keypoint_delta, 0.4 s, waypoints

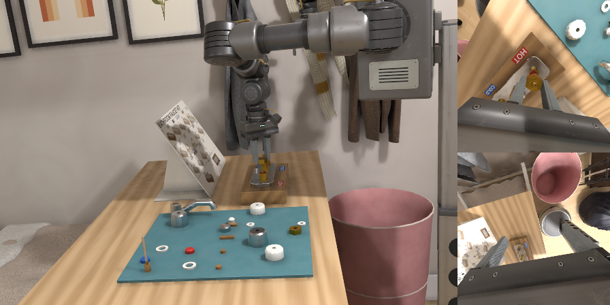R 290 165 1920, 0 100 0, 99 0 -14, 110. L 58 443 1525, 0 100 0, -92 0 -39, 30. Base. Camera 575, -3 26 96, 99 10 0

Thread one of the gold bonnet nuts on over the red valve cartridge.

R500500500 L500511500506500502492500496 B500500500
